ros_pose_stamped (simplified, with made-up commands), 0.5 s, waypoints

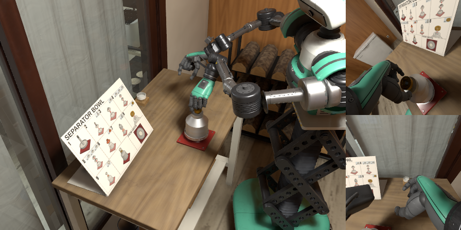R 518 -202 1034, 37 52 -77, 82 -58 0, 34, tips 16 13 124, 16 80 126, 6 43 74, -10 40 66, -21 39 59. L 463 -26 979, 1 1 -100, -61 -80 -1, 32, tips 15 -14 125, 15 -79 125, 6 -43 74, -10 -40 66, -22 -39 60. Base. Camera 493 1097 1846, 5 -78 -63, -100 -6 -2
right_pose: {position: {x: 0.5175, y: -0.2021, z: 1.0344}, orientation: {x: -0.835, y: -0.434, z: -0.300, w: 0.157}}
right_gripper: {position: 0.0336}
right_thumb: {thumb_x: 0.0155, thumb_y: 0.0132, thumb_z: 0.1243}
right_index: {index_x: 0.0156, index_y: 0.0804, index_z: 0.1259}
right_middle: {middle_x: 0.0065, middle_y: 0.0434, middle_z: 0.0742}
right_ring: {ring_x: -0.0096, ring_y: 0.0405, ring_z: 0.0656}
right_little: {little_x: -0.0212, little_y: 0.0387, little_z: 0.0592}
left_pose: {position: {x: 0.4626, y: -0.0258, z: 0.9790}, orientation: {x: -0.947, y: 0.320, z: -0.002, w: 0.003}}
left_gripper: {position: 0.0320}
left_thumb: {thumb_x: 0.0153, thumb_y: -0.0142, thumb_z: 0.1246}
left_index: {index_x: 0.0150, index_y: -0.0790, index_z: 0.1251}
left_middle: {middle_x: 0.0064, middle_y: -0.0433, middle_z: 0.0743}
left_ring: {ring_x: -0.0097, ring_y: -0.0404, ring_z: 0.0658}
left_little: {little_x: -0.0216, little_y: -0.0394, little_z: 0.0596}
base: {forward: 0.0000, left: 0.0000, turn_left: 0.000}

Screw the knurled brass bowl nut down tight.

right_pose: {position: {x: 0.5169, y: -0.2014, z: 1.0342}, orientation: {x: -0.834, y: -0.434, z: -0.300, w: 0.159}}
right_gripper: {position: 0.0338}
right_thumb: {thumb_x: 0.0154, thumb_y: 0.0132, thumb_z: 0.1243}
right_index: {index_x: 0.0155, index_y: 0.0802, index_z: 0.1259}
right_middle: {middle_x: 0.0065, middle_y: 0.0436, middle_z: 0.0734}
right_ring: {ring_x: -0.0096, ring_y: 0.0400, ring_z: 0.0658}
right_little: {little_x: -0.0210, little_y: 0.0387, little_z: 0.0593}
left_pose: {position: {x: 0.4648, y: -0.0297, z: 0.9790}, orientation: {x: -0.947, y: 0.323, z: -0.002, w: 0.003}}
left_gripper: {position: 0.0246}
left_thumb: {thumb_x: 0.0153, thumb_y: -0.0192, thumb_z: 0.1247}
left_index: {index_x: 0.0149, index_y: -0.0740, index_z: 0.1251}
left_middle: {middle_x: 0.0065, middle_y: -0.0430, middle_z: 0.0741}
left_ring: {ring_x: -0.0097, ring_y: -0.0404, ring_z: 0.0641}
left_little: {little_x: -0.0215, little_y: -0.0394, little_z: 0.0597}
base: {forward: 0.0000, left: 0.0001, turn_left: 0.000}
